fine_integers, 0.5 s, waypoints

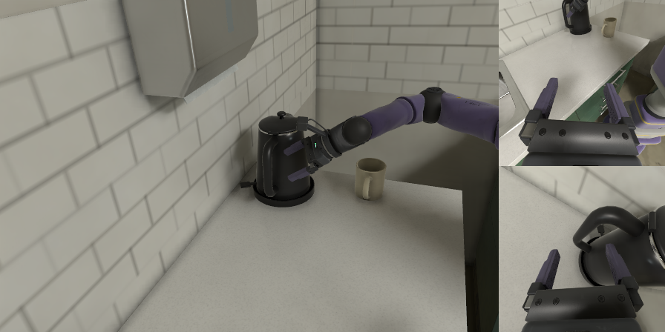R 416 -476 166, 69 -49 -53, -29 -86 42, 68. L 321 115 204, 6 -97 -22, -97 -1 -23, 68. Camera 780 282 649, -28 -82 -50, -93 36 -8
41611,-47580,16554,23672,-1196,10953,6800,32109,11468,20383,12902,-15359,12898,6800

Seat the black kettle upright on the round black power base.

40490,-46121,17665,23730,-1186,10921,6800,32113,11478,20403,12899,-15357,12920,6800
